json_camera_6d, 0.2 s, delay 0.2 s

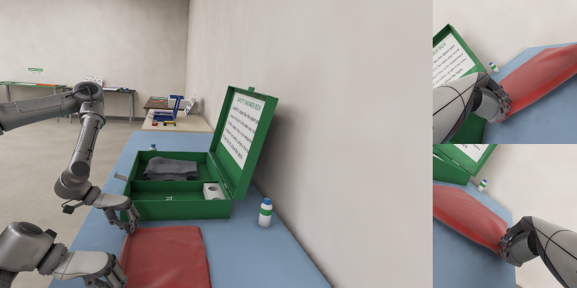R -252 356 613, 25 92 31, 95 -29 9, 0, tips 19 52 131, 27 65 136, 6 63 136, -11 57 132. L -295 285 854, 25 92 31, -95 30 -10, 0, tips 19 -53 130, 26 -64 137, 6 -61 135, -11 -55 131. Base. Camera 557, 8 -96 -26
{"right": {"position": [-0.252, 0.356, 0.613], "rotation": [-0.177, -0.276, 0.945, 0.952, -0.291, 0.094], "gripper": 0.000, "thumb": [0.019, 0.052, 0.131], "index": [0.027, 0.065, 0.136], "middle": [0.006, 0.063, 0.136], "ring": [-0.011, 0.057, 0.132]}, "left": {"position": [-0.295, 0.285, 0.854], "rotation": [0.185, 0.271, -0.945, -0.950, 0.297, -0.101], "gripper": 0.000, "thumb": [0.019, -0.053, 0.130], "index": [0.026, -0.064, 0.137], "middle": [0.006, -0.061, 0.135], "ring": [-0.011, -0.055, 0.131]}, "base": [0.000, 0.000, 0.000]}

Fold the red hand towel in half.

{"right": {"position": [-0.254, 0.357, 0.613], "rotation": [-0.178, -0.273, 0.946, 0.957, -0.271, 0.101], "gripper": 0.017, "thumb": [0.016, 0.032, 0.134], "index": [0.025, 0.065, 0.135], "middle": [0.006, 0.066, 0.135], "ring": [-0.011, 0.066, 0.132]}, "left": {"position": [-0.297, 0.285, 0.854], "rotation": [0.185, 0.271, -0.945, -0.954, 0.280, -0.106], "gripper": 0.016, "thumb": [0.016, -0.033, 0.135], "index": [0.025, -0.064, 0.135], "middle": [0.007, -0.065, 0.135], "ring": [-0.011, -0.064, 0.131]}, "base": [0.000, 0.000, 0.000]}
